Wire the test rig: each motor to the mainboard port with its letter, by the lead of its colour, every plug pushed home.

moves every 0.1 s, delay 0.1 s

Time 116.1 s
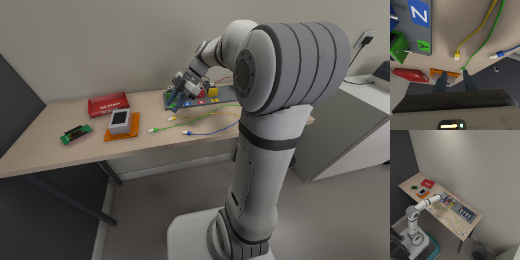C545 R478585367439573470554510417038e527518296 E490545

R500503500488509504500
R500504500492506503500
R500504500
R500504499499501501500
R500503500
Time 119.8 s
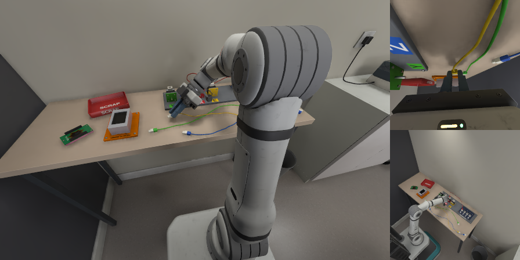C545 R478591367433567467546502411013e528519301 E490545

R505465507514491494500
R506465508515490493500
R507466508515490493500
R509468510515489493500
R510469512515489493500
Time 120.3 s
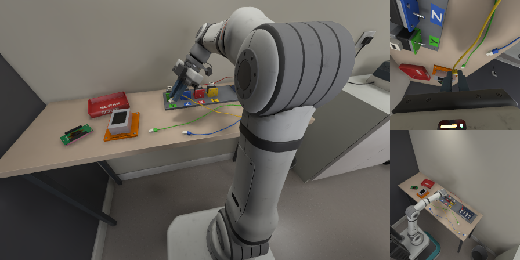C545 R481574371446581475561516422013e528517295 E490545

R512472515515489493500
R515476518515490493500
R518480520516490493500
R520483521516490493500
R521487522515490492500
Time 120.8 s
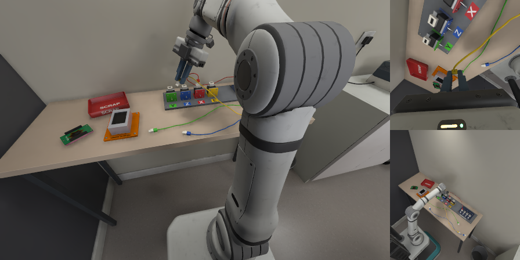C545 R488561380461591490576526441013e527517295 E490545

R521490523515490492500
R521493523515490493500
R521494523516489493500
R522496523516490493500
R522497523516490492500
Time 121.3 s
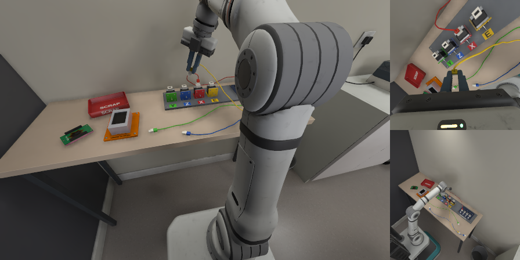C545 R499557391473596509589528464013e528518296 E490545

R522499522515490493500
R522500523515490493500
R522501523516490493500
R522502522516490492500
R522503522516490492500
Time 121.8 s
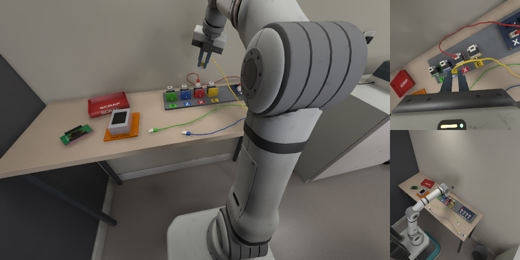C545 R509557402481594528596524485013e529517294 E490545

R522506522515490493500
R521509521516490493500
R519514519516490493500
R515521514516490493500
R510527510515490493500
